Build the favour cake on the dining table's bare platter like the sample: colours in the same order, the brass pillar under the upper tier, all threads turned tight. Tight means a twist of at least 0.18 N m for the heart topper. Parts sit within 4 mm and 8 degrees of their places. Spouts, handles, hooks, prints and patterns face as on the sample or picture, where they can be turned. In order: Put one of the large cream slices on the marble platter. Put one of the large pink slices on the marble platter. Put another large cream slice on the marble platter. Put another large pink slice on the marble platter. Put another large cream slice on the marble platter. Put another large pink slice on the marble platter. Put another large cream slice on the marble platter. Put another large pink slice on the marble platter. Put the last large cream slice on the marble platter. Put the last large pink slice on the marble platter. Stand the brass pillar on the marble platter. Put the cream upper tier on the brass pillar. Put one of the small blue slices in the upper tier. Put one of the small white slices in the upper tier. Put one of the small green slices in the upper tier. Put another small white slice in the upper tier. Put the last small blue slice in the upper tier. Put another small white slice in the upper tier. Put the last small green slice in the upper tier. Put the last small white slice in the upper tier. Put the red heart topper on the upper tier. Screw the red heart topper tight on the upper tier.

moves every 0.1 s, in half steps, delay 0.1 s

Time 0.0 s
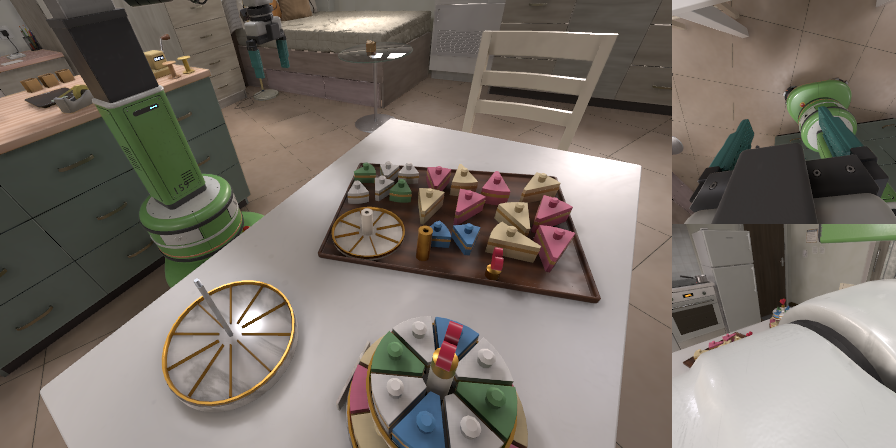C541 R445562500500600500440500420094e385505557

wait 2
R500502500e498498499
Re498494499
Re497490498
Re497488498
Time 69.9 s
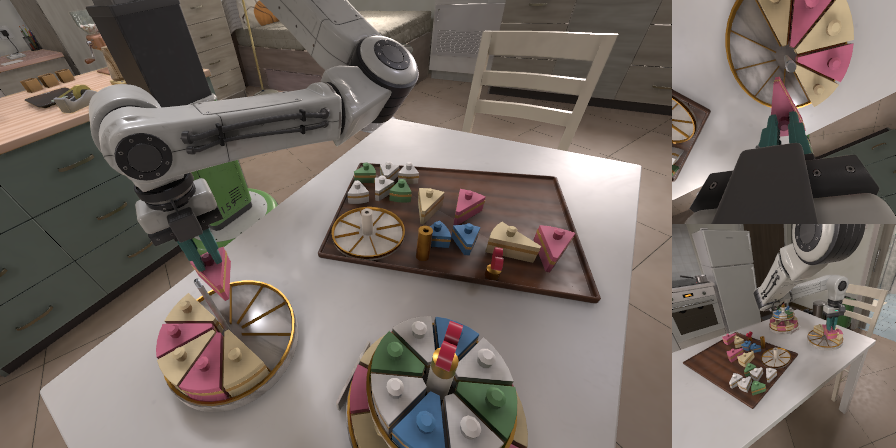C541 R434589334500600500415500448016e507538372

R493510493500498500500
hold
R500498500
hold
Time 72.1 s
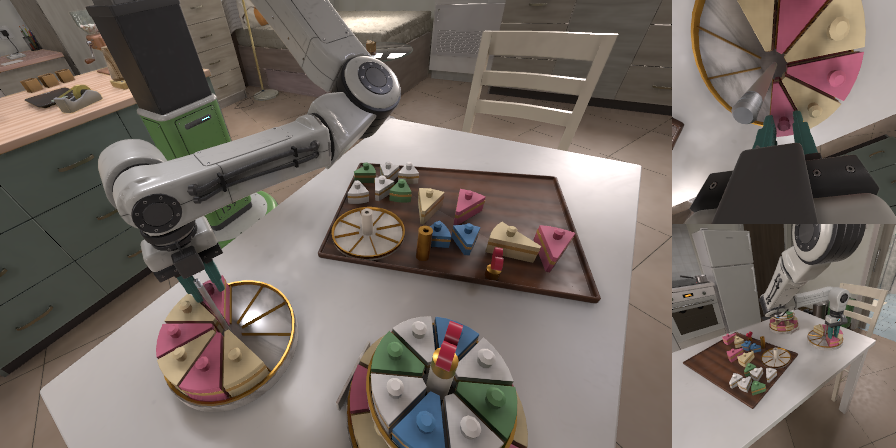C541 R432602332500600500415500447026e504543375

R506454502e514478490
R519438503e522474495
R551440510500496500500e543474519
R581454515500494500508e561476545
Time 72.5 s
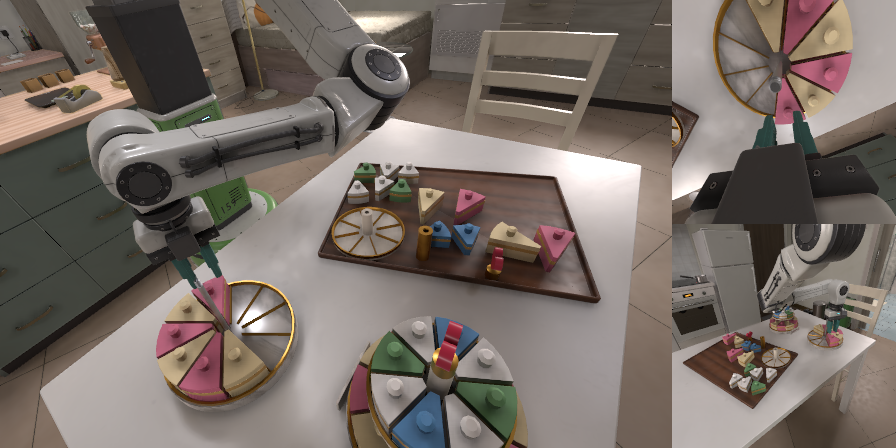C541 R438591333500600500416500446026e509538375

R600476518500494500500e570478565
R607490520500494500500
R609500519500494500500
R608504521501494498500
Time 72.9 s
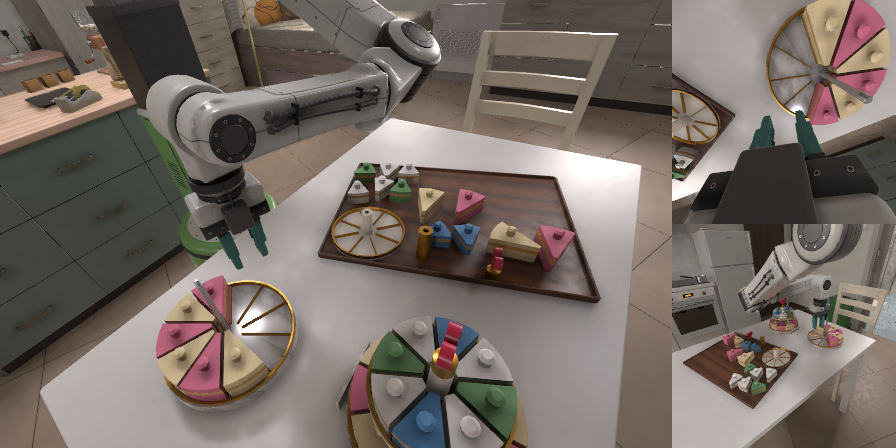C541 R457588337500600499418499442034e520534386

R608506521501494498500
R608506521e544474579
R608506521500494500500e538472577
R609506519500494500500e530474575
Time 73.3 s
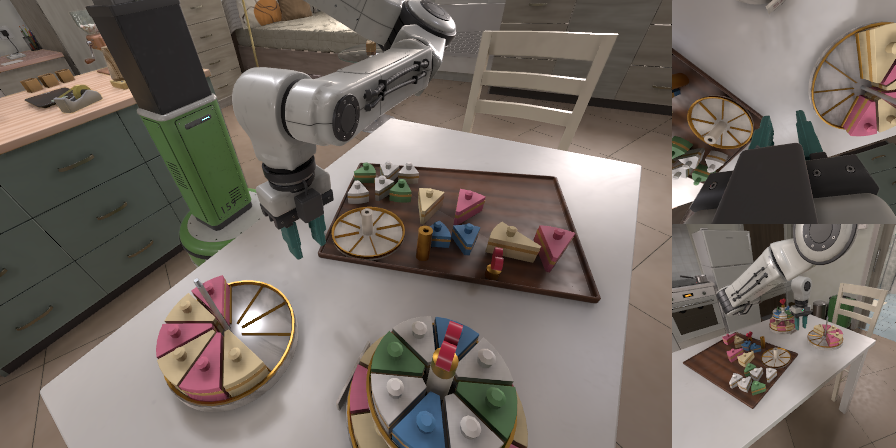C541 R483589342500600500421500439034e533529408

R607506520500494500500e523478570
R607506520500494500500e519478565
R608506521500494500500
R609506519501494498500
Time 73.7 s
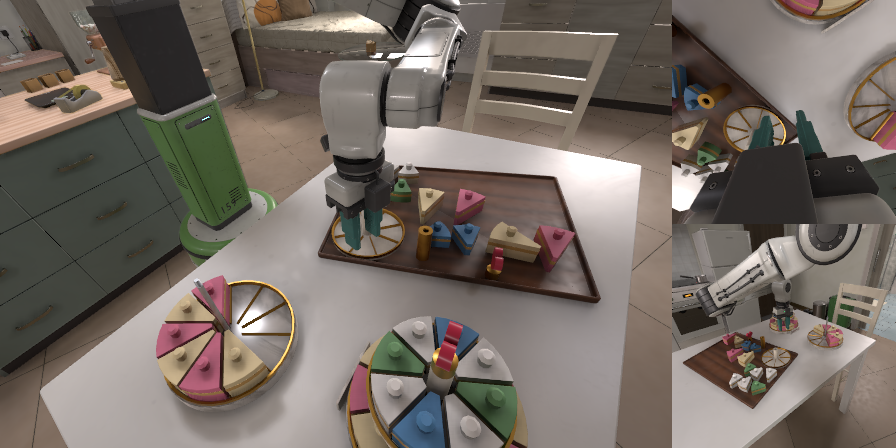C541 R503590346500600500423499436034e536525420

R608506518501494498500
R608504518500494500500
R608506521500494500500
R608506521500494500500e506482528
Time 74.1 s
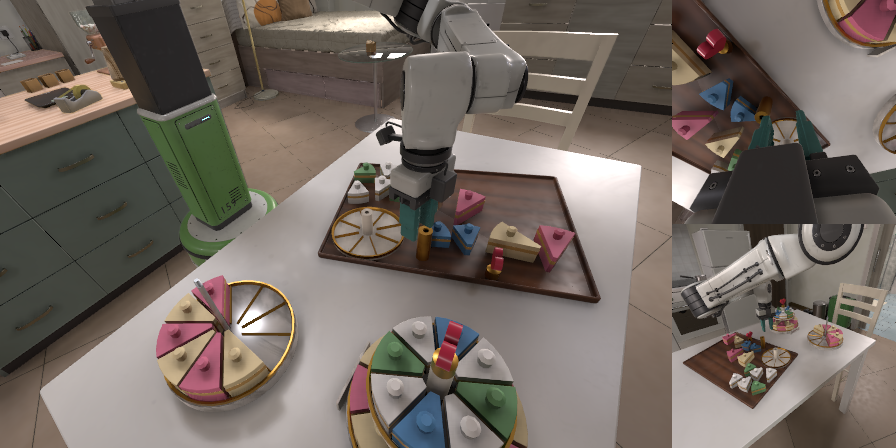C541 R529592350500600500426500432034e538522432

R607506520498494499500e506482520
R607504520498494499500e506486513
R607508520500494500500e504492505
R605510519501494498500e502494497
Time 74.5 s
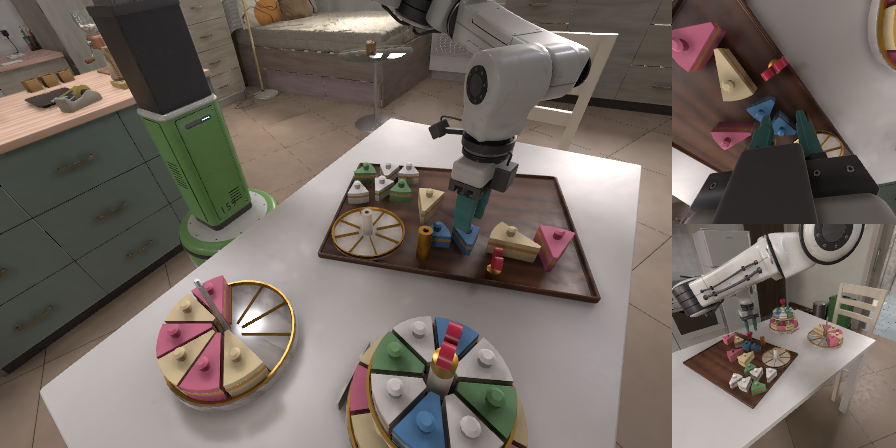C541 R552594355499600500429499429034e539519435

R594512517501494498500e501496491
R577516515e500498488
R551518510498498499500
R527516506
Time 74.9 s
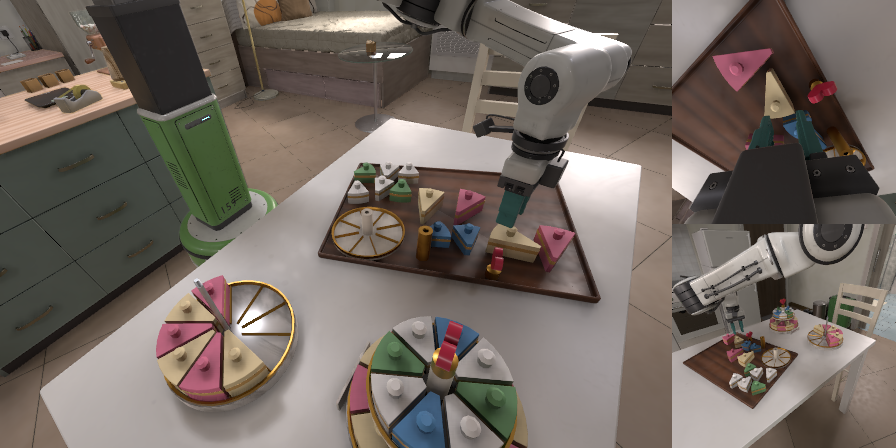C541 R568596358499600500431500427034e539518433

R511510502
hold
hold
hold
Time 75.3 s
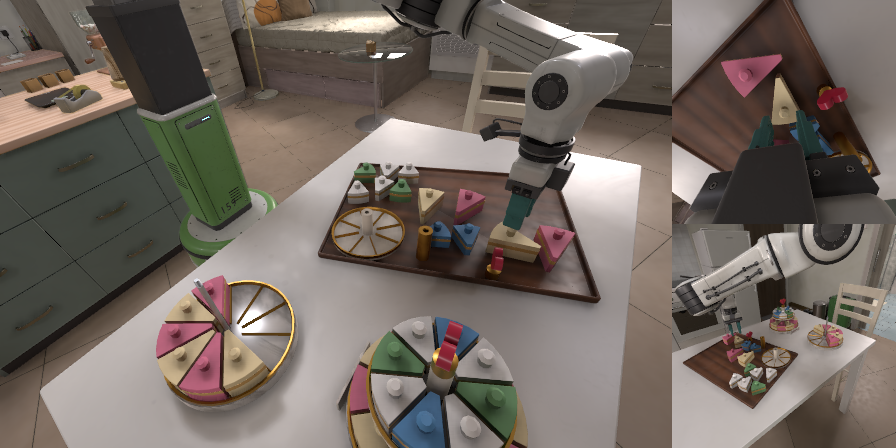C541 R570598358500600500432500427034e539519432

hold
R498512499
R498526499
R498536499
R502534501500498500479
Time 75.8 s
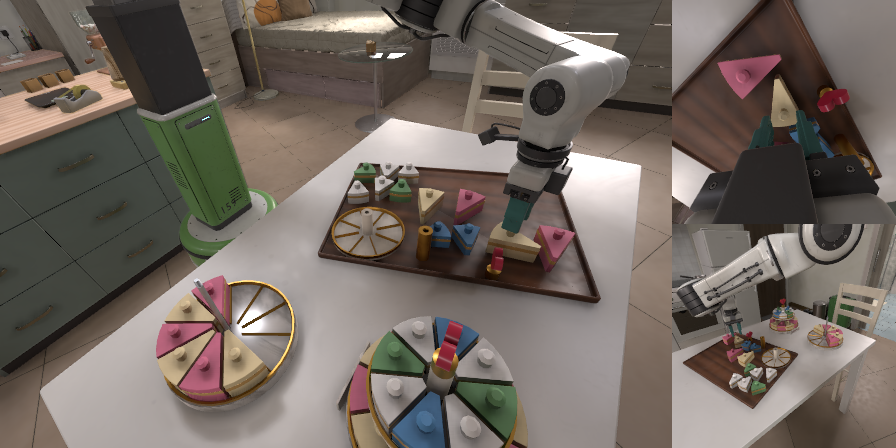C541 R570602358500600500432500427034e538522431

R500526500
R500514500
hold
hold
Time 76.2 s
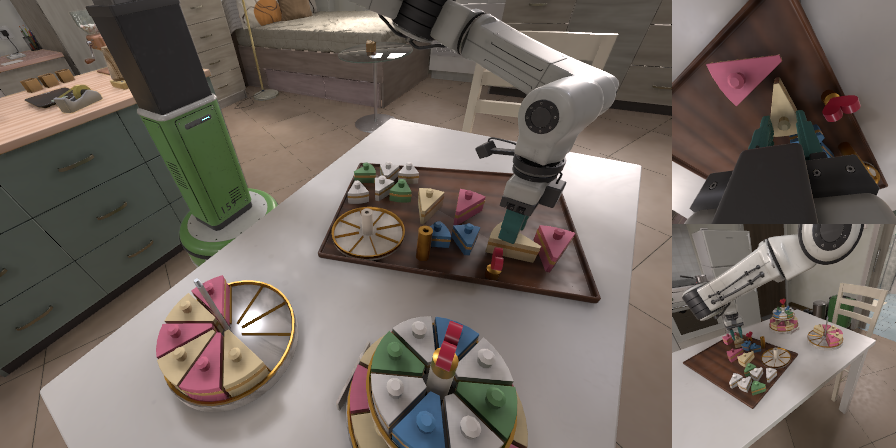C541 R570607358500600500432500426031e537524430

hold
hold
R500498500500500500495
hold
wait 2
